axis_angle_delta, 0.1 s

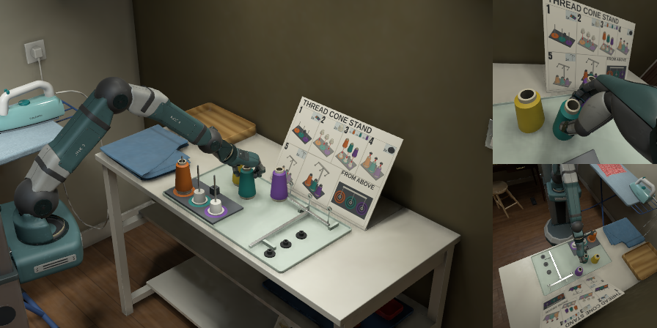R 735 68 93, 20 39 -90, 89 -46 0, 40, tips 15 17 125, 24 72 126, 6 72 126. Base. Camera -206 -1654 1274, 41 76 -50, 87 -49 -1

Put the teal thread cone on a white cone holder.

position: 0.0 0.0 0.0; rotation: 0.62 0.18 0.76 0.1; gripper: 2.3; thumb: 0.1 2.0 -0.4; index: -0.1 -0.8 -0.2; middle: 0.0 -0.8 -0.3
